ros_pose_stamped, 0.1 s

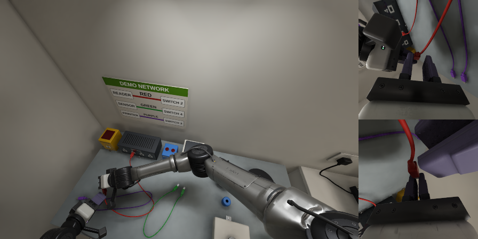R 587 139 120, 51 60 -61, 0 71 70, 7. L 517 172 132, 52 -60 -61, 0 71 -70, 25. Base. Head -36 50. Camera 222 -46 798, 52 -38 -76, -59 -81 0
right_pose: {position: {x: 0.5865, y: 0.1388, z: 0.1205}, orientation: {x: 0.101, y: 0.891, z: 0.367, w: 0.247}}
right_gripper: {position: 0.0068}
left_pose: {position: {x: 0.5171, y: 0.1721, z: 0.1320}, orientation: {x: -0.102, y: 0.891, z: -0.367, w: 0.247}}
left_gripper: {position: 0.0248}
base: {forward: 0.0000, left: 0.0000, turn_left: 0.000}
head: {pan: -0.632, tilt: 0.866}

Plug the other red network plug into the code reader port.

right_pose: {position: {x: 0.5863, y: 0.1388, z: 0.1206}, orientation: {x: 0.101, y: 0.891, z: 0.368, w: 0.247}}
right_gripper: {position: 0.0000}
left_pose: {position: {x: 0.5180, y: 0.1710, z: 0.1306}, orientation: {x: -0.102, y: 0.891, z: -0.367, w: 0.247}}
